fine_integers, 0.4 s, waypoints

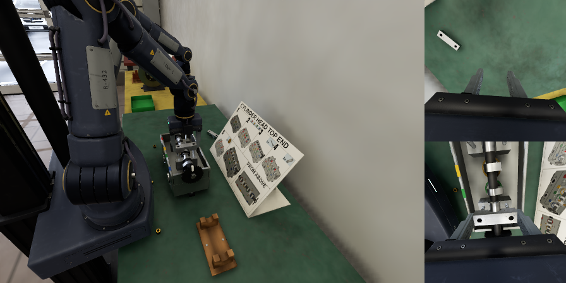R 326 -21 194, 0 0 -100, 99 -14 0, 79. L 471 371 206, 0 0 -100, -80 60 0, 46. Base. Camera 122 -570 629, 41 71 -58, 88 -46 5
32585,-2053,19376,23686,20570,32,7895,47060,37130,20559,-14072,28084,-8,4563,0,0,0

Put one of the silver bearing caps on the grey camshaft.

32572,-2026,16637,23695,20614,16,6575,47065,37104,20563,-14069,28080,11,4563,11,0,0
